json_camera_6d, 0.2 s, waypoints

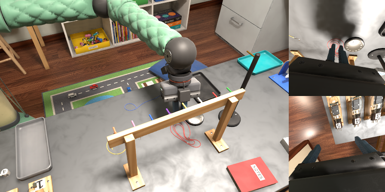R -542 336 255, 1 68 73, 92 -29 26, 110. L 113 66 691, 7 88 47, 98 -15 14, 12. Camera 586, -1 -68 -73
{"right": {"position": [-0.542, 0.336, 0.255], "rotation": [-0.395, -0.669, 0.629, 0.919, -0.294, 0.264], "gripper": 0.110}, "left": {"position": [0.113, 0.066, 0.691], "rotation": [-0.189, -0.447, 0.874, 0.979, -0.150, 0.135], "gripper": 0.012}}

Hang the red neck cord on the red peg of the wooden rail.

{"right": {"position": [-0.543, 0.335, 0.255], "rotation": [-0.394, -0.668, 0.631, 0.919, -0.295, 0.262], "gripper": 0.110}, "left": {"position": [0.135, 0.084, 0.677], "rotation": [-0.189, -0.481, 0.856, 0.979, -0.158, 0.128], "gripper": 0.012}}
